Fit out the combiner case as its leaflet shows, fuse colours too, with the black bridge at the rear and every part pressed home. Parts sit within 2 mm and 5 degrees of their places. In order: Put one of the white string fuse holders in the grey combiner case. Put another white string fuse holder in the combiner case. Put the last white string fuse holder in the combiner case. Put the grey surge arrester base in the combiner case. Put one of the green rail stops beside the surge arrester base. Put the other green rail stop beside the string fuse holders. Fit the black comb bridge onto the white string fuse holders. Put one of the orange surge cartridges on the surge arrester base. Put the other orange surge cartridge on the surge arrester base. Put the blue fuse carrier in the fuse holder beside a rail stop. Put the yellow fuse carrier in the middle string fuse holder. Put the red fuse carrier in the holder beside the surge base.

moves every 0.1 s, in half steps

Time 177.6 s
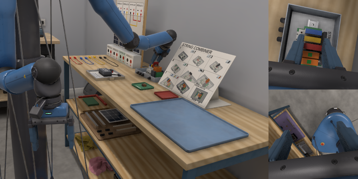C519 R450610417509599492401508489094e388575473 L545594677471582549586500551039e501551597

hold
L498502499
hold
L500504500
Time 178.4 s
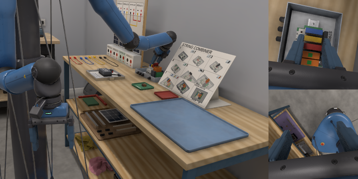C519 R450610417509599492401508489094e388575473 L545596677471582549586500551039e500551597

hold
hold
L500506500
L500512500
L500514500
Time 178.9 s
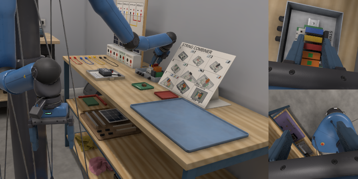C519 R450610417509599492401508489094e388575473 L545598677471582549586500551039e500551597

L500514500
L500514500
L500514500499500502500
L500518500
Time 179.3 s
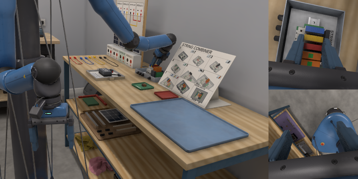C519 R449610417509599493401508489094e388575473 L545600677470582549586500551039e501550597

L500524500
hold
L500524500
L500518500
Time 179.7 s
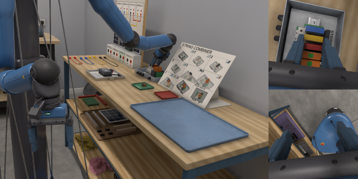C519 R449611416509599493401508489094e388575473 L545600677470581550586500551039e501550597

L500510500
L500506500498500499500
L500504500
L500502500500500500500
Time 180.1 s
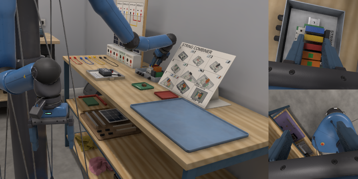C519 R450610417509599492401508489094e388575473 L545600677470582550586500552039e501550597

hold
hold
L500504500500500500510
hold
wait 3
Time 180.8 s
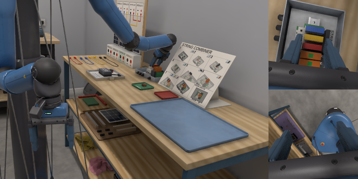C519 R450610417509599492401508489094e388575473 L545600677470581550586500552049e501550597

hold
hold
hold
hold
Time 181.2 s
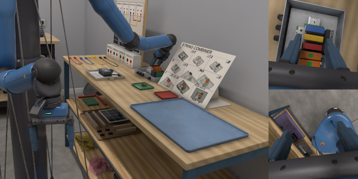C519 R450610417509599492401508489094e388575473 L545600677470581550586500552049e501550597

hold
L500486500
L498470499500500500536
L497450498
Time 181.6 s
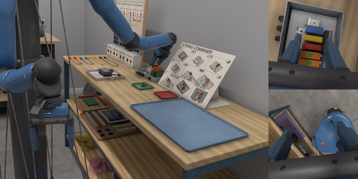C519 R450610417509599492401508489094e388575473 L545597677470582550586500551049e501551597

L492434494
L484426488
L478428483
L475442480
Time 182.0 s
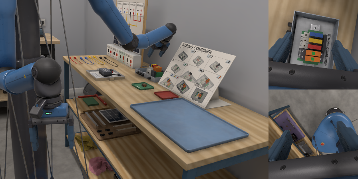C519 R450610417509599492401508489094e388575473 L542582674471582550586500551085e499552596

L473460479
L480474484
L486486492
L492494497
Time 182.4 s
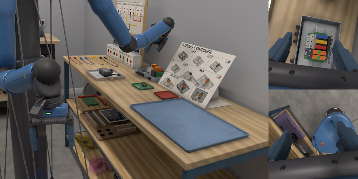C519 R450610417509599492401508489094e388575473 L537576671470582550586500551085e497555594

hold
hold
hold
hold
